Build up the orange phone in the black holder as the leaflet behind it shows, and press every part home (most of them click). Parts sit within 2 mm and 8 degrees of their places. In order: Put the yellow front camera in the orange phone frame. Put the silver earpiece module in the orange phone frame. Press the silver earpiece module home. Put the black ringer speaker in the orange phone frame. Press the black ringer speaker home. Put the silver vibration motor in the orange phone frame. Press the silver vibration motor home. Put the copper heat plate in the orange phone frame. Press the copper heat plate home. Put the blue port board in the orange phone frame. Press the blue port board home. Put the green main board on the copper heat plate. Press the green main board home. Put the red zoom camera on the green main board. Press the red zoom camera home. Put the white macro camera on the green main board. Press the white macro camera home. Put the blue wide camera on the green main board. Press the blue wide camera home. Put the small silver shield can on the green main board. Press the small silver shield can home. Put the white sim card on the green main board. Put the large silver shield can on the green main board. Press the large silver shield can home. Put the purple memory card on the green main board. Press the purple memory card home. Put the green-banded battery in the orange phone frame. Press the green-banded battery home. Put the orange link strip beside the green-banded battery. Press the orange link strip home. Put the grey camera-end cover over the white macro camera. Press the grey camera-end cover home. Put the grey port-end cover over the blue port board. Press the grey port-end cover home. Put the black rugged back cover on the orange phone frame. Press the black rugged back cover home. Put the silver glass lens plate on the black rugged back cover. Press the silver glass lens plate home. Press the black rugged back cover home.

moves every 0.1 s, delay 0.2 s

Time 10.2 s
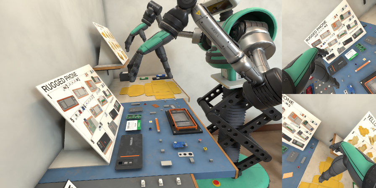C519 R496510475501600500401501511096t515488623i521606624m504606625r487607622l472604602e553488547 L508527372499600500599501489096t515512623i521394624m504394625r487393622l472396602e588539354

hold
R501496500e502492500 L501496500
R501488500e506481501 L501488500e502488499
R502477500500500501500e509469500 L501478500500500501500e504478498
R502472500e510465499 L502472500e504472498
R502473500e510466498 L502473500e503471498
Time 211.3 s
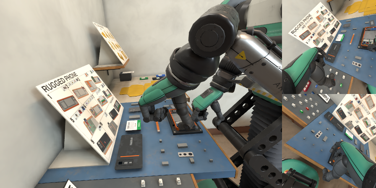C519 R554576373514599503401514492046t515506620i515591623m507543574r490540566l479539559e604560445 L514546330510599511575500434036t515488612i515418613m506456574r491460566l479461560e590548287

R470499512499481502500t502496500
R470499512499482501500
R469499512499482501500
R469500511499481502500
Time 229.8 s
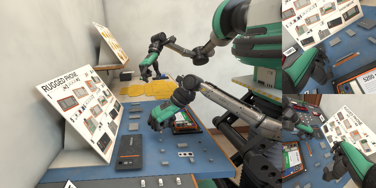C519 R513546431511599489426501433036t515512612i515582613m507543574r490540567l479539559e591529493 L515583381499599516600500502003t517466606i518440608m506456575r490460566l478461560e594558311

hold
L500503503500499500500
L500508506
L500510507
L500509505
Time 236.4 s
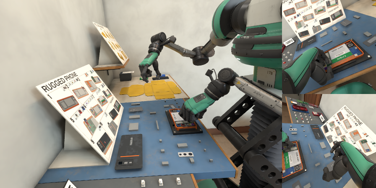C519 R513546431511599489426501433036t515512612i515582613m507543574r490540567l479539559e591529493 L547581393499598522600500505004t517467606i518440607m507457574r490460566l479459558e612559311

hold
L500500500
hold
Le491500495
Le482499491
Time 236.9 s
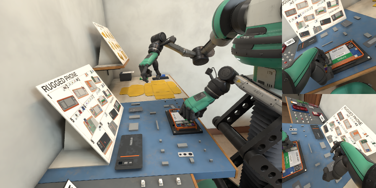C519 R513546431511599489426501433036t515512612i515582613m507543574r490540567l479539559e591529493 L547580393498598522600500506004t517467606i518440607m507457574r490460566l478460559e612559311

Lt501501500i500498500e478499490
L503499505498501498500t500507500i499493500
L507499512495501496500t499512501i498487500e489504519
L511498520492501494500t497515502i498484501e491505533
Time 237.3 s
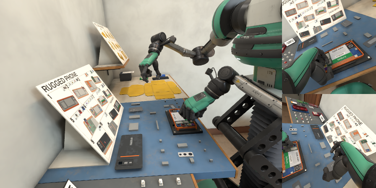C519 R513546431511599489426501433036t515512612i515582613m507543574r490540567l479539559e591529493 L547581393498598522600501506005t518467606i518439607m507457574r490460566l478460559e606559309

L513498523489501493500t498512505i498485505
L513497522489501493500t498510505e498502542
L511498519491500494500i499496503e502500536
L508500514494500496500t500503501
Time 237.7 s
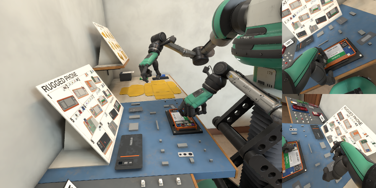C519 R513546431511599489426501433036t515512612i515582613m507543574r490540567l479539559e591529493 L552580401507599510600492505030t515484610i515420611m507457574r490460566l478460559e602560324

L506502509495501497500
L503502505497501498500
hold
hold
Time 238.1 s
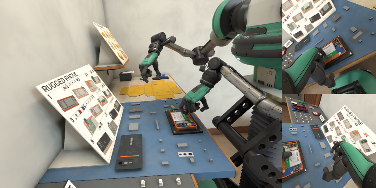C519 R513546431511599489426501433036t515512612i515582613m507543574r490540567l479539559e591529493 L555580406513599501599487505036t515488612i515418612m507457574r490460566l478460559e602560332

hold
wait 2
L501501500
hold
L502501500
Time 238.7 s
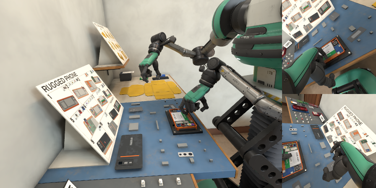C519 R513546431511599489426501433036t515512612i515582613m507543574r490540567l479539559e591529493 L555581406514599501599486505036t515488612i515418612m507457574r490460566l478460559e602560332

L502501500
L502501500
hold
hold
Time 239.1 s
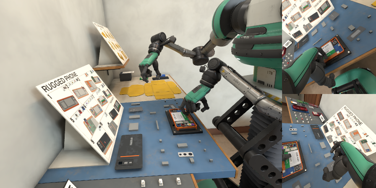C519 R513546431511599489426501433036t515512612i515582613m507543574r490540567l479539559e591529493 L556581406514599501599486505036t515488612i515418612m507457574r490460566l478460559e603560331

hold
L500501500
L500504500
L500506500
L500507500
L501508500
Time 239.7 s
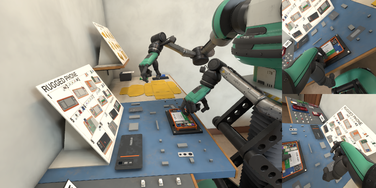C519 R513546431511599489426500433036t515512612i515582613m507543574r490540567l479539559e591529493 L556582406513599501599487505035t515488612i515419612m507457574r490460566l478460559e603560331

Li500498502
L502507500i500497503
L502507500
L502508500499500498500i500497504
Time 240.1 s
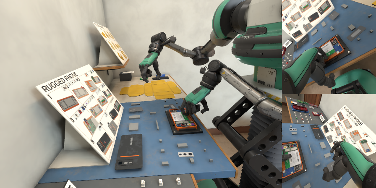C519 R513546431511599489426501433036t515512612i515582613m507543574r490540567l479539559e591529493 L555583406512599502599488505035t515488612i515420610m507457574r490460566l478460559e603560331

L502509500i500496504
hold
Li500494505
hold
Li500493505
Rt500501498i500498498
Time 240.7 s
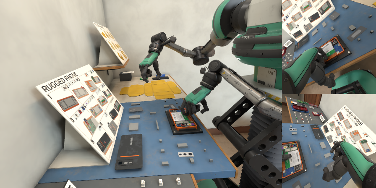C519 R513546431511599489426501433036t515512612i515582613m507543574r490540567l479539559e591529493 L555583406511599502599489506035t515488612i515421611m507457574r490460566l478460559e603560331

R495504502500497500500t501506495i501493495 L502500499499502497500i500492505
R489511505500492500500t502512495i502488496 L500488497499503497500
R483518508499487500500i502489498 L492483488500505498500i500493503
R480522509499483501500t500502499i500499499r500500499 L482484477501507500500i500500499
R478524509500482501500t500502499i500499499m500500498r500500498l500501499 L474491464502510501500i500504497
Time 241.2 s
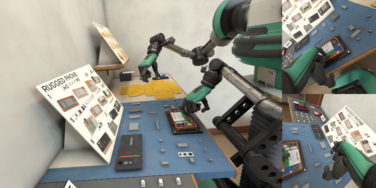C519 R510549432511599490431500428023t517520607i516573608m507543574r490540567l479539559e588530492 L556580405513599501599487503038t515488612i515414616m507457574r490460566l478460559e602560330

R477524509500481501500t500498500i500498500m499500500r500500499l500501500 L469496457503512501500i500505497
R477525509499481501500t500501500 L467499454503512501500
R477525510499481501500i500499500m500500501r500500501l500500501 L466500454503512502500e491491449
R477525511500481501500t500504499i500497499m500500499r500500499l500500499 L466500454503512502500e491487448
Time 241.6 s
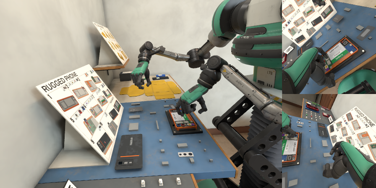C519 R501559436513599491452499412019t517522606i517570608m506543574r490540565l479540559e579532486 L545576390512599503599489488036t515488612i515417613m507457574r490460566l478460559e600559314

R476525511500481501500t500502500i500500499m500501500r500500501l500499500 L466499453503513502500
R477525510500481500500t500501500i500498500r500501500 L468494453503513501500
R478526509500481500500i500501500m500500501r500500501 L471487453503512501500
R480524509500482501500 L475478455503512501500
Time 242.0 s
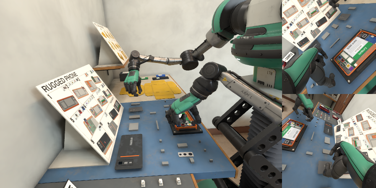C519 R491569440515599493477497403016t517525606i517568607m506543574r490540566l478539559e566531478 L532576371509599504595492470036t515488612i515418613m507457574r490460566l478460559e597553293

R483522508500484501500i500501500 L478472456504512501500
R488519506500488501500 L481467458504512501500
R494516503500491500500 L482465458503512500500
R499511502501494500500 L483465459503512500500
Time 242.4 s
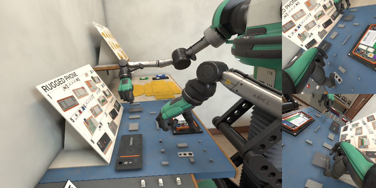C519 R484579443516599496501496400016t517525606i517569607m506543574r490540566l478539559e553526468 L522566353508599507589496454036t515488612i515418613m507457574r490460566l478460559e596542277

L482465460504512500500
L485469465504511500500
L487474470503509499500e493489492
L492484481501506499500e494495497
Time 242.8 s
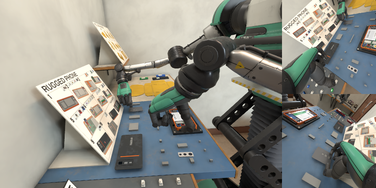C519 R483583444516599497508496400016t517525606i517569607m506543574r490540566l478539559e550525465 L516552336509599510580499439036t515488612i515418613m506457574r490460566l478460559e594532268

hold
L500499499
hold
hold
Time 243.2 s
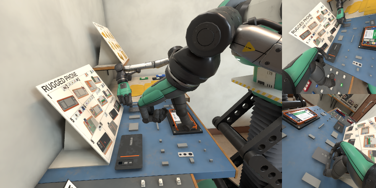C519 R483583444516599498508496400016t517525606i517569607m506543574r490540566l478539559e550525465 L513546329510599511575500434036t515488612i515418613m507457574r490460566l478460559e592531267

hold
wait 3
R503504500499500500500
R507508501498500501500 L500501500
R508510501
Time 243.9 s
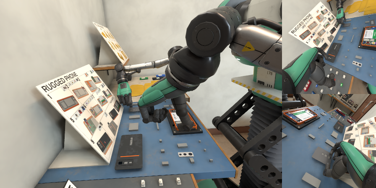C519 R483583444516599497508496400016t517525606i517569607m506543574r490540566l478539559e551525465 L513546329510599511575500434036t515488612i515418613m506457574r490460566l478460559e592531267

R506510501
R502508500
R501507499 L500499500
hold
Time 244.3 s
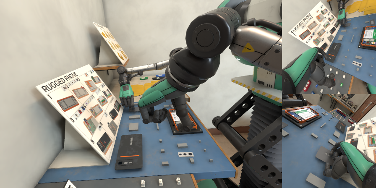C519 R485587445516599496508495400016t517525606i517569607m506543574r490540566l478539559e553527466 L513547329510599511575500434036t515488612i515418613m507457574r490460566l478460559e592531267

hold
hold
Rt501505500i500496501
hold
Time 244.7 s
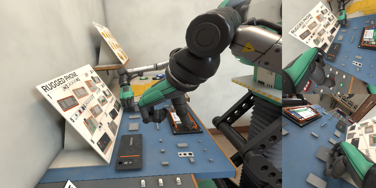C519 R485588444515599496508494400016t517525606i517568607m506543574r490540566l478539559e553528466 L513546329510599511575500434036t515488612i515418613m506457574r490460566l478460559e592531267

hold
Rt500498500i501495500
Rt500498500i500499500
Rt500501499i500497499m500500498r500500498l501501499
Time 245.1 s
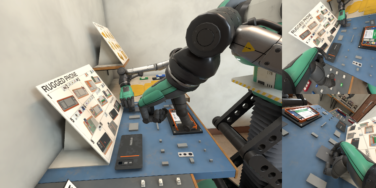C519 R485588444515599496508494400012t517528607i517565608m506543574r490540566l478539559e553528466 L513546329510599511575500434036t515488612i515418613m506457574r490460566l478460559e592531267

R500499501t500503499m500500497r500500497l501500497
R500496501t500504499i500497499m500500497r500500497l501500497
R500493501t500503499m500500497r500500497
R500491500i501496498m500500497r500500497l500500498
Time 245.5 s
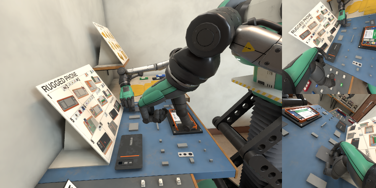C519 R485587444515599496508495400012t517528606i517565608m506543571r490540564l479539557e553528466 L513546329510599511575500434036t515488612i515418613m507457574r490460566l478460559e592531267

R500489500m500500497
R500487500m500500497r500501498l500501498
R500489500
hold
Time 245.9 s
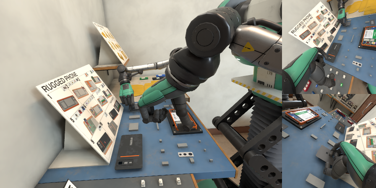C519 R485583444515599496508495400011t518528607i518565608m506543568r490540561l479539555e554527468 L513546329510599511575500434036t515488612i515418613m506457574r490460566l478460559e592531267

Rm500501499r499501499l500501499
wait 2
R505494496499501500500
R510490490
R518492482500501500500
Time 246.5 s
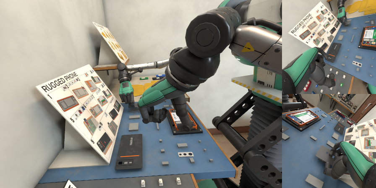C519 R485582444515599496508495400012t518528607i518565608m506544566r490541559l478541553e554528469 L513546329510599511575500434036t515488612i515418613m507457574r490460566l478460559e592531267

R526496474
R534498466
R538499462500501500500
R539500460
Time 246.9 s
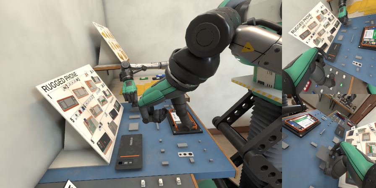C519 R494579436515599496507495400012t518528607i518565608m506544566r490541559l478541553e564534473 L513546329510599511575500434036t515488612i515418613m506457574r490460566l478460559e592531267

R539500460500501500500
R540500459
R540500459500501499500
R539500459500502499500
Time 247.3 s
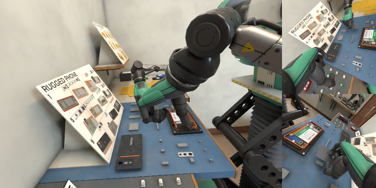C519 R510579420514599497506496400012t518528607i518565608m506544566r490541559l478541553e576540476 L513546329510599511575500434036t515488612i515418613m506457574r490460566l478460559e592531267

R538500460
R535500464499501500500
R530500469
R524500476
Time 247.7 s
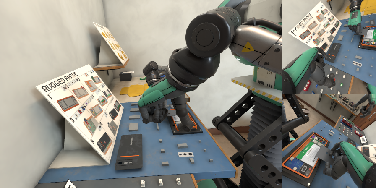C519 R527579404515599497504497400012t518528607i518565608m506544566r490541559l478541553e583544476 L513546329510599511575500434036t515488612i515418613m506457574r490460566l478460559e592531267

R518501481
R513503487
R508504492
R504503496
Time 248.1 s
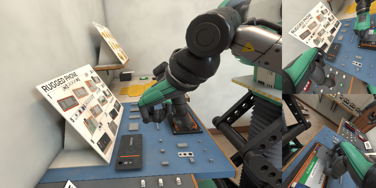C519 R536580395515599497504496400012t518528607i518565608m506544566r490541559l478541553e587546474 L513546329510599511575500434036t515488612i515418613m506457574r490460566l478460559e592531267

hold
hold
hold
R500502500500501501500
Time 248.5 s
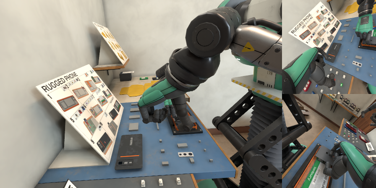C519 R538581394515599497504496400012t518528607i518565608m506544566r490541559l478541553e587546474 L513546329510599511575500434036t515488612i515418613m507457574r490460566l478460559e592531267

R501505500501501502500
R501506500
R500505500500500502500
R500505500500500502500
R500504500500500502500
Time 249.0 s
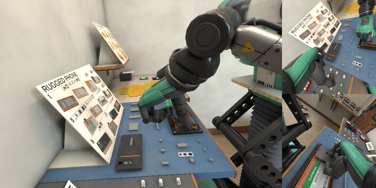C519 R538582394513599497503497400012t518528607i518565608m506544566r490541559l478541553e588547474 L513546329510599511575500434036t515488612i515418613m507457574r490460566l478460559e592531267

hold
hold
hold
Rt499501499i500498499
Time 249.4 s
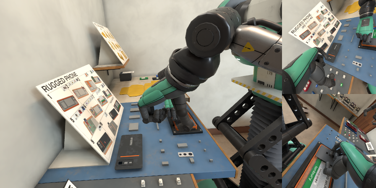C519 R538584394511599497503497400012t518528607i518565608m506544566r490541559l478541553e589547475 L513546329510599511575500434036t515488612i515418613m506457574r490460566l478460559e592531267

Rt500499500i500499500
Ri500501500
Rt500498500i500502500
Rt500498500i500504500m500500501r500500501l500500501
Rt500499500i500502500m500499504r500499503
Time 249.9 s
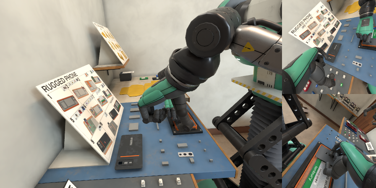C519 R538584394511599497503497400013t518527607i518566608m506544566r490541559l478541553e589547475 L513546329510599511575500434036t515488612i515418613m506457574r490460566l478460559e592531267

R501499500m500500506r500499505l500500502
R501497500m500500506r500499505
R500494500m500500504r500500502l501498503
R500492501r500500502l501498503
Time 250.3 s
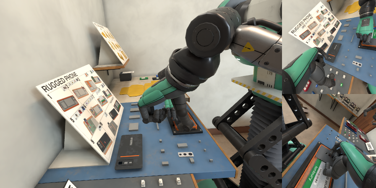C519 R538583394511599497503497400015t518525607i518568608m506544572r490540564l478541555e589547475 L513546329510599511575500434036t515488612i515418613m506457574r490460566l478460559e592531267

R500493501m500500501l501499503
hold
hold
Rl500500501
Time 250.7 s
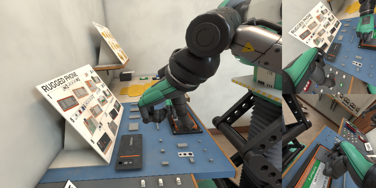C519 R538581394511599497503497400015t518525607i518568608m506544574r490540566l479539559e588546475 L513546329510599511575500434036t515488612i515418613m506457574r490460566l478460559e592531267

hold
R501499503502500501500t499495500i499505500
R504498508506500504500t498489502i498511500
R506498512509500506500t498487505i498513504
R507498513510500506500
R506499511509500505500t499496503i499504503
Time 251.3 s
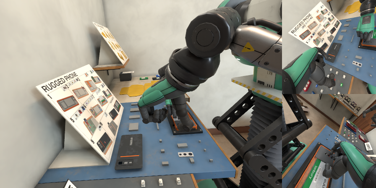C519 R539581396507600502503502400027t516518608i516576609m506544574r490540566l479539560e589545477 L513546329510599511575500434036t515488612i515418613m506457574r490460566l478460559e592531267

R504501508507500504500
R502503505505500502500
hold
hold
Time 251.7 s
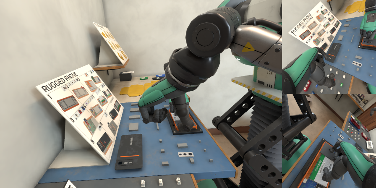C519 R540581401500599513502513401036t515512612i515582612m506544574r490540566l479539560e590543480 L513546329510599511575500434036t515488612i515418613m506457574r490460566l478460559e592531267

hold
R501501500
R501504500
R500506500
R500508500
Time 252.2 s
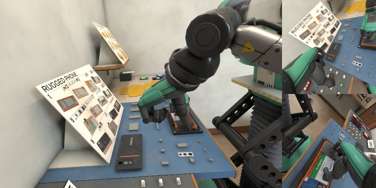C519 R540581401500599515502515401036t515512612i515582612m506544574r490540566l479539560e590543480 L513546329510599511575500434036t515488612i515418613m507457574r490460566l478460559e592531267

R500509501
R500509502
Ri500503504
R501509503i500504504
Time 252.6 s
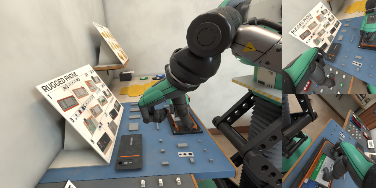C519 R540583400500599513502513401035t515512612i515579610m506544574r490540566l479539560e590543480 L514546329510599511575500434036t515488612i515418613m507457574r490460566l478460559e592531267

R501510503i499505505
hold
Ri499507505
R500510504
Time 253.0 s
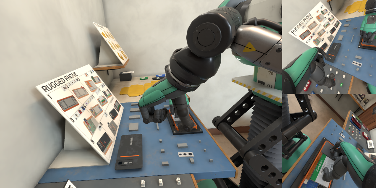C519 R540583400500599512502512401034t515512612i516578610m506544574r490540566l479539560e591543480 L514546329510599511575500434036t515488612i515418613m507457574r490460566l478460559e592531267

Ri499509506
Ri499510506
hold
R501504504i499511506
R501492503i499512506
R500488502
